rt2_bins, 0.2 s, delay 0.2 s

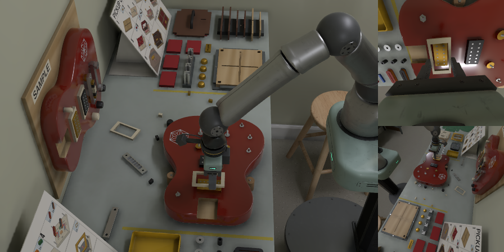R 499 268 100, 0 0 -100, 3 -100 0, 49. Base. Camera 457 1173 1207, 8 -70 -70, -100 -10 -2

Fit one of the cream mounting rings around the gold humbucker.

0 128 128 128 128 128 128 165 128 128 128
